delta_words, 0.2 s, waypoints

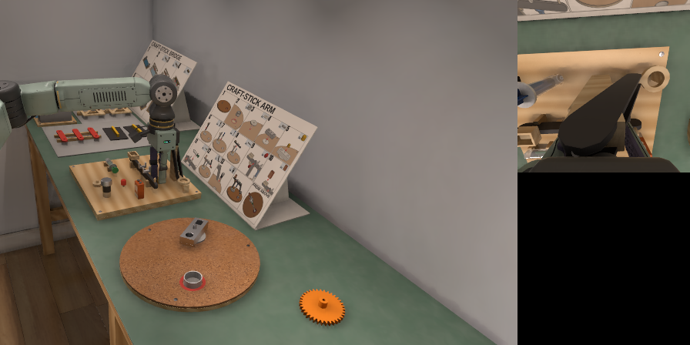R -208 539 1014, 0 100 0, 53 0 -85, 17. Base. Camera 560, 6 44 90, 99 -13 0

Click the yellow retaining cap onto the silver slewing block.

R tipaway 0 close 10 B500500500
